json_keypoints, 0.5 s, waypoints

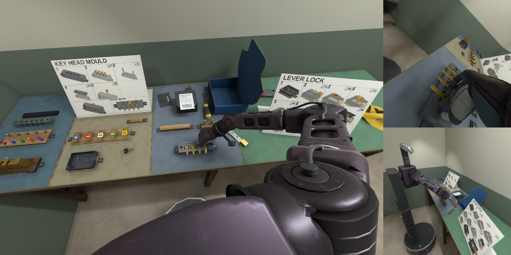R 372 -195 34, 0 0 -100, 27 96 0, 6, tips 15 25 91, 15 50 91, 6 38 53, -9 36 47, -19 35 42. Base. Head -21 58. Camera 115 -28 678, 50 -19 -85, -36 -93 0
{"arm": {"points": [372.4, -195.4, 154.4, 368.7, -207.8, 34.4, 375.8, -182.5, 34.4], "thumb": [15.4, 24.9, 91.1], "index": [15.5, 50.0, 91.4], "middle": [5.7, 37.6, 53.1], "ring": [-8.9, 36.1, 46.7], "little": [-18.5, 35.2, 42.3]}, "base": [0.0, 0.0, 0.000], "head": [-0.373, 1.010]}

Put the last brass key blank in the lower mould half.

{"arm": {"points": [372.7, -195.2, 154.0, 368.1, -210.9, 34.0, 377.1, -179.0, 34.0], "thumb": [14.6, 21.4, 91.0], "index": [14.3, 56.7, 91.8], "middle": [5.7, 37.6, 53.0], "ring": [-8.6, 35.9, 46.6], "little": [-18.2, 35.2, 42.2]}, "base": [-0.1, 0.0, 0.000], "head": [-0.372, 1.007]}
